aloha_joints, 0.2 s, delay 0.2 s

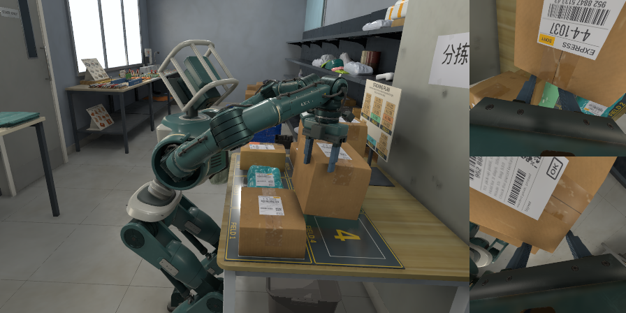R joints 133 38 -110 79 120 -108 -13, 468 -247 1005, -5 -5 -100, 78 -62 -1, 67. L joints 123 3 -93 69 100 -98 -17, 511 -14 1003, 35 11 -93, -92 -13 -37, 44. Torso joints 186. Base. Camera 354 -1078 1307, -14 93 -34, 99 16 3
[2.154, 0.061, -1.627, 1.207, 1.743, -1.710, -0.300, 0.40, 2.313, 0.664, -1.913, 1.377, 2.102, -1.888, -0.221, 0.61, 0.186, 0.000, 0.000, 0.000]

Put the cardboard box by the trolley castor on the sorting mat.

[2.054, -0.114, -1.666, 0.861, 1.668, -1.643, -0.440, 0.40, 2.198, 0.545, -1.926, 1.136, 2.042, -1.820, -0.406, 0.48, 0.187, 0.000, 0.000, 0.000]
